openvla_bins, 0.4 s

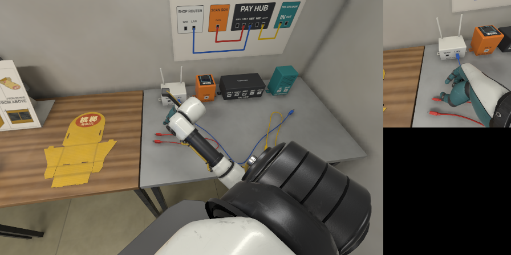R -108 -36 749, -63 48 61, 23 -63 74, 14, tips 15 27 124, 15 67 125, 6 44 74, -10 40 66, -21 39 59. Base. Head -43 52. Camera 662, 1 -61 -79

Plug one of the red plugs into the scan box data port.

112 155 118 164 94 61 36 128 128 128 128 128 128 128 128 128 128 128 128 128 128 128 128 128 128 128 128
